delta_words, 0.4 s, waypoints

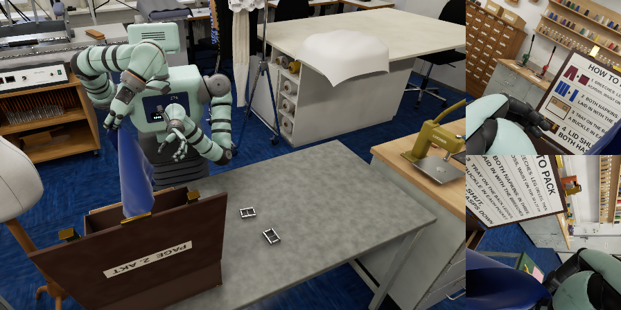R -320 404 659, -58 81 9, -14 1 -99, 0, tips 8 37 104, 17 35 103, 3 42 107. L -223 583 772, -46 26 -85, -88 0 47, 45, tips 13 -11 105, 17 -68 106, 4 -68 105. Base. Camera 935, -1 61 80, 100 2 0

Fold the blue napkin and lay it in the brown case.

R right 0 tipaway 0t511535477i496480487m503483489 L left 11 up 1 near 17 close 14t500493500i500508500m500508500 B500500500
